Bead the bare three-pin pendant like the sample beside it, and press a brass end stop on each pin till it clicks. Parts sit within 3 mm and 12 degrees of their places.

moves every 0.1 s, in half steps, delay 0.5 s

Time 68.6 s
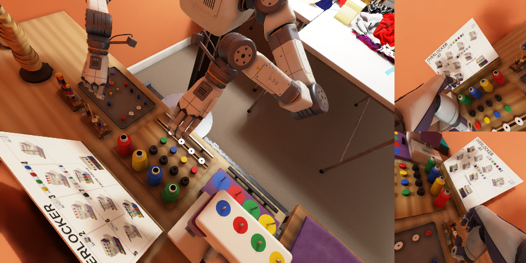C557 R457657377500600499497499400015t517526606i517568607m506543574r490541566l479539559e433624479 L525619334500600500566500575096t515512623i521394624m504394625r487393622l472396602e618604352

R530582518e526530520
R511568508e520520513
R504546503
R500522500
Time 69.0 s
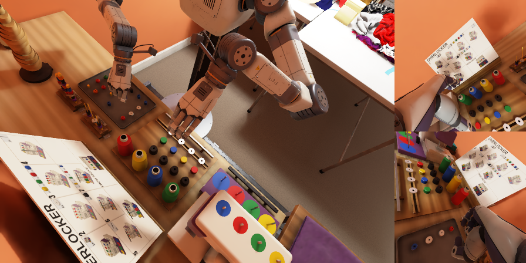C557 R473671386500600500497500400015t517526606i517568607m506543574r490541566l479539559e439633485 L525619334500600500566500575096t515512623i521394624m504394625r487393622l472396602e618604352

hold
hold
hold
R500518498
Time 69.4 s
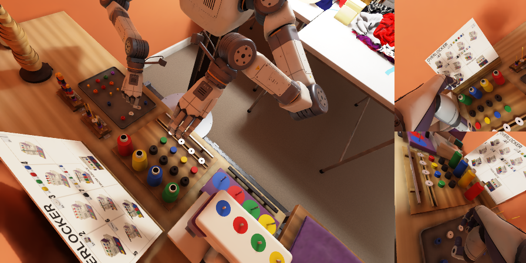C557 R481686390500600500497500400015t517526606i517568607m506543574r490541566l479539559e444639489 L525619334500600500566500575096t515512623i521394624m504394625r487393622l472396602e618605352

R500534498
R500544500
R500538500
R500528502
R500518500
